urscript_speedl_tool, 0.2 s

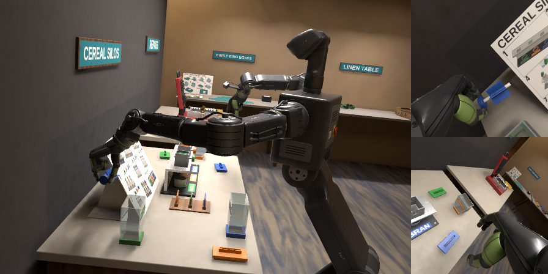R 171 312 1876, 1 100 0, -29 0 96, 68, tips 15 5 124, 23 88 125, 6 88 125, -10 41 66, -21 39 60. L -273 410 1092, -1 100 0, 98 1 -20, 12, tips 15 -27 124, 15 -65 125, 7 -44 64, -10 -41 57, -22 -41 51. Base. Camera 605, 2 22 97, 99 -10 0

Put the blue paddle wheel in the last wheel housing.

speedl(in_tool([0.000, 0.000, 0.000, 0.00, 0.00, 0.00]), a=5) # right
rq_move(76) # right
set_thumb([0.000, 0.000, 0.000]) # right
set_index([0.000, 0.000, 0.000]) # right
set_middle([0.000, 0.000, 0.000]) # right
set_ring([0.000, 0.000, 0.000]) # right
set_little([0.000, 0.000, 0.000]) # right
speedl(in_tool([0.142, 0.037, -0.210, -0.03, 0.00, -0.71]), a=5) # left
rq_move(255) # left
set_thumb([0.000, 0.000, 0.000]) # left
set_index([0.000, 0.000, 0.000]) # left
set_middle([0.000, -0.005, -0.004]) # left
set_ring([0.000, 0.000, 0.000]) # left
set_little([0.000, 0.000, 0.000]) # left
set_base([0.000, 0.000, 0.00])
